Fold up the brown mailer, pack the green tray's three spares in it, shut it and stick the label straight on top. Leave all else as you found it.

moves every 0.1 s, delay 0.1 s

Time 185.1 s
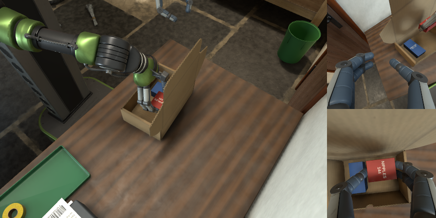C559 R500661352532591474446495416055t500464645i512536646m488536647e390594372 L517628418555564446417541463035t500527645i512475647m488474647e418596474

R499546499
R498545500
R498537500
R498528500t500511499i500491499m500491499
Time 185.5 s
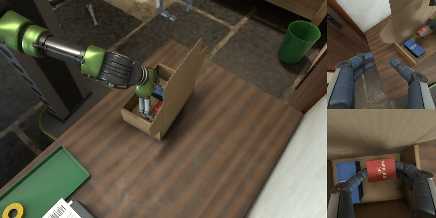C559 R500674352532591474446495416055t500464645i512536646m488536647e394593371 L518628418555564446417541463035t500527645i512475647m488474647e418596474

R499517500t500504500i500497500m500497500
Rt500499500i500501500m500501500
Rt500498500i500502500m500502500
Rt500497500i500503500m500503500
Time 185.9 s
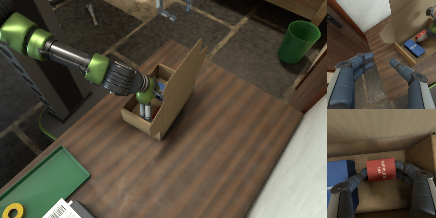C559 R500682352532591474446495416057t500463646i512537647m488537647e397592370 L518628418555564446417541463035t500527645i512475647m488474647e417596474

Rt500496500i500504500m500504500
Rt500495500i500504500m500504500
hold
Rt500498500i500502500
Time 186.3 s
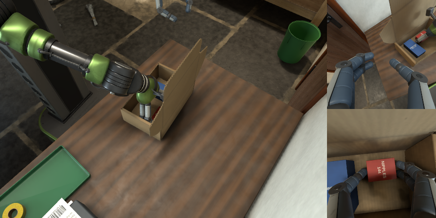C559 R500682351532591474446495416065t500458645i512540647m488541647e397592370 L517628418555564446417541463035t500527645i512475647m488474647e417596474

hold
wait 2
R498488500
R498477501
R499461500
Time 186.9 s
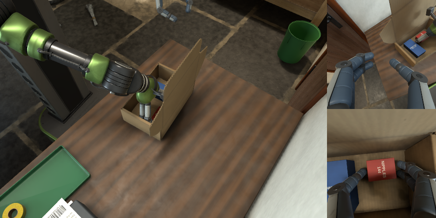C559 R500681351532591474446495416068t500457645i512542647m488542647e397592371 L518628418555564446417541463035t500527645i512475647m488474647e418596474

R497452500500501500500
R490448493500504500500
R479452485501509501500
R466465474502515501500
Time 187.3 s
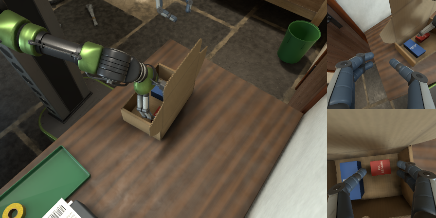C559 R499667351532591474445495417068t500457645i512542647m488542647e391594372 L517628418555564446417541463035t500527645i512475647m488474647e417596474

R455478465503520501500
R447488459503523501500
R443493456503524501500m500501500
R442495456503525501500
